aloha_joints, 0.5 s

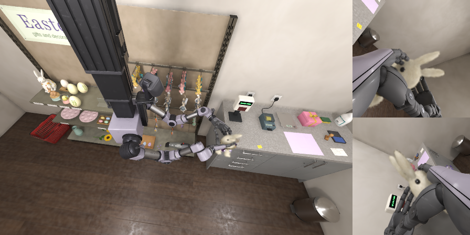R joints 36 -9 103 33 -61 77, 685 -72 304, 33 94 10, 93 -30 -24, 96, tips 14 -6 124, 30 143 97, 5 154 102, -20 146 96, -44 122 86. L joints 48 -11 81 56 -69 58, 688 -40 299, -11 -99 9, -96 13 23, 96, tips 15 13 123, 28 -120 114, 5 -127 121, -15 -94 119, -42 -114 94. Torso joints 474. Base. Camera 283 -579 1194, 5 60 -80, 100 -1 5
[0.833, -0.195, 1.411, 0.981, -1.196, 1.018, 1.00, 0.015, 0.013, 0.123, 0.028, -0.120, 0.114, 0.005, -0.127, 0.121, -0.015, -0.094, 0.119, -0.042, -0.114, 0.094, 0.625, -0.157, 1.790, 0.581, -1.069, 1.338, 1.00, 0.014, -0.006, 0.124, 0.030, 0.143, 0.097, 0.005, 0.154, 0.102, -0.020, 0.146, 0.096, -0.044, 0.122, 0.086, 0.474, 0.000, 0.000, 0.000]

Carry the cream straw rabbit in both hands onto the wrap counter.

[0.836, -0.196, 1.403, 0.991, -1.197, 1.013, 1.00, 0.015, 0.012, 0.123, 0.027, -0.119, 0.115, 0.005, -0.123, 0.123, -0.014, -0.088, 0.124, -0.043, -0.115, 0.093, 0.627, -0.156, 1.786, 0.595, -1.066, 1.333, 1.00, 0.013, -0.007, 0.123, 0.031, 0.143, 0.098, 0.005, 0.154, 0.102, -0.020, 0.145, 0.098, -0.045, 0.122, 0.086, 0.474, 0.022, -0.003, 0.004]
